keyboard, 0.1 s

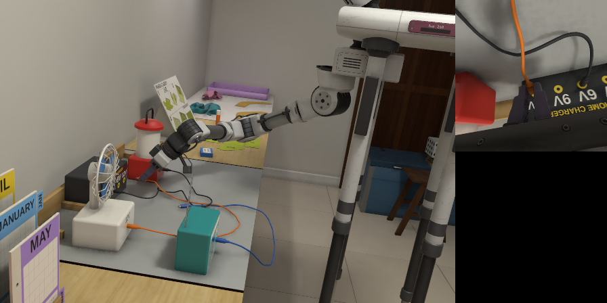R -219 524 1383, -62 78 9, -13 1 -99, 10. Base. Camera 1367, 3 28 96, 99 -11 0

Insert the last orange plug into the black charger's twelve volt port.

> x10
